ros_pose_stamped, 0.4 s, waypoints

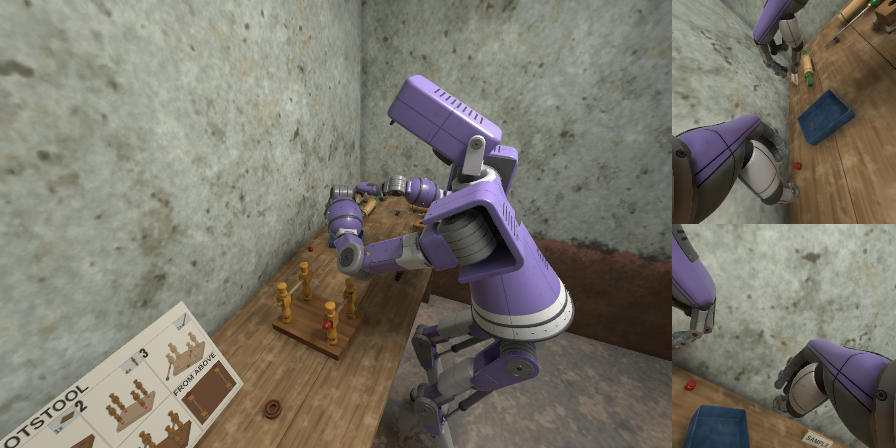R 536 -321 982, 49 -8 -87, 85 -14 50, 8, tips 15 35 124, 23 58 125, 6 58 125, -10 41 66. L 567 -129 956, 28 14 -95, -46 89 0, 41, tips 15 -19 124, 24 -75 125, 6 -74 125, -10 -40 66. Base. Camera 44 804 1583, 41 -76 -50, -89 -45 -4
right_pose: {position: {x: 0.5361, y: -0.3214, z: 0.9821}, orientation: {x: 0.737, y: 0.625, z: 0.168, w: 0.197}}
right_gripper: {position: 0.0081}
right_thumb: {thumb_x: 0.0147, thumb_y: 0.0350, thumb_z: 0.1244}
right_index: {index_x: 0.0233, index_y: 0.0582, index_z: 0.1251}
right_middle: {middle_x: 0.0061, middle_y: 0.0581, middle_z: 0.1252}
right_ring: {ring_x: -0.0104, ring_y: 0.0406, ring_z: 0.0665}
left_pose: {position: {x: 0.5669, y: -0.1288, z: 0.9562}, orientation: {x: -0.234, y: 0.959, z: 0.037, w: 0.155}}
left_gripper: {position: 0.0408}
left_thumb: {thumb_x: 0.0148, thumb_y: -0.0188, thumb_z: 0.1244}
left_index: {index_x: 0.0236, index_y: -0.0748, index_z: 0.1254}
left_middle: {middle_x: 0.0064, middle_y: -0.0745, middle_z: 0.1254}
left_ring: {ring_x: -0.0100, ring_y: -0.0400, ring_z: 0.0659}
base: {forward: 0.0000, left: 0.0000, turn_left: 0.000}

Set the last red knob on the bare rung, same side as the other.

right_pose: {position: {x: 0.5374, y: -0.3220, z: 0.9811}, orientation: {x: 0.737, y: 0.625, z: 0.168, w: 0.196}}
right_gripper: {position: 0.0080}
right_thumb: {thumb_x: 0.0145, thumb_y: 0.0352, thumb_z: 0.1240}
right_index: {index_x: 0.0233, index_y: 0.0584, index_z: 0.1252}
right_middle: {middle_x: 0.0060, middle_y: 0.0585, middle_z: 0.1250}
right_ring: {ring_x: -0.0104, ring_y: 0.0406, ring_z: 0.0666}
left_pose: {position: {x: 0.5681, y: -0.1294, z: 0.9553}, orientation: {x: -0.234, y: 0.959, z: 0.037, w: 0.154}}
left_gripper: {position: 0.0409}
left_thumb: {thumb_x: 0.0149, thumb_y: -0.0186, thumb_z: 0.1244}
left_middle: {middle_x: 0.0065, middle_y: -0.0750, middle_z: 0.1254}
left_ring: {ring_x: -0.0100, ring_y: -0.0397, ring_z: 0.0657}
base: {forward: 0.0947, left: -0.0461, turn_left: -0.001}
